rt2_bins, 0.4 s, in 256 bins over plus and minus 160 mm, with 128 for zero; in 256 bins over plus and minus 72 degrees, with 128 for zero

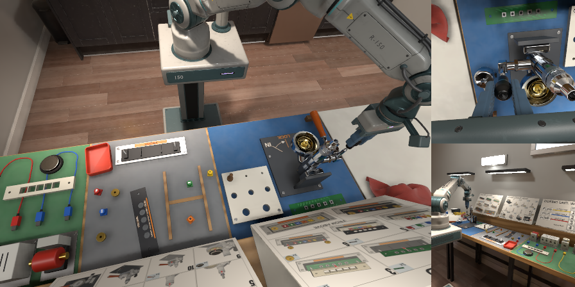R 604 406 218, 0 0 -100, 3 -100 0, 24. Base. Camera 826 -71 707, -48 14 -87, 18 98 6

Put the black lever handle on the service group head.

0 128 128 126 128 128 128 222 128 128 128
